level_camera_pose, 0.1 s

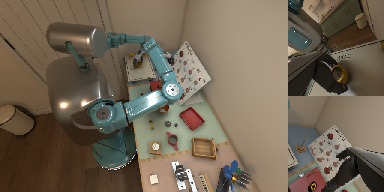R 109 625 696, 0 100 0, 88 0 48, 96, tips 15 -12 123, 21 106 124, 4 106 125. L -79 833 965, 0 100 0, 65 0 76, 66, tips 15 -6 124, 21 -87 126, 4 -87 125. Base. Camera 1666, -3 81 59, 100 4 0
R527656424500600500588500548096t500500500i500500500m500500500 L480708491500600500565500576066t500500500i500500500m500500500 B500500500

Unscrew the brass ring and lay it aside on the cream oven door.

L480708491500600500565500576056t500494500i500504500m500505500
